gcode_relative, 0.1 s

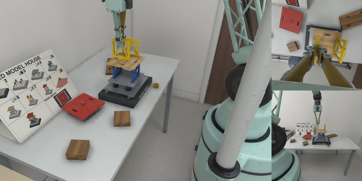R 672 17 326, 1 -1 -100, 39 -92 1, 6. Base. Camera -131 674 722, 60 -57 -55, -69 -73 1

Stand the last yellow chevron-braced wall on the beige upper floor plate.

G91 G1 X-0.6 Y0.6 Z-4.1 A0.0 B0.0 C0.0 S0.0
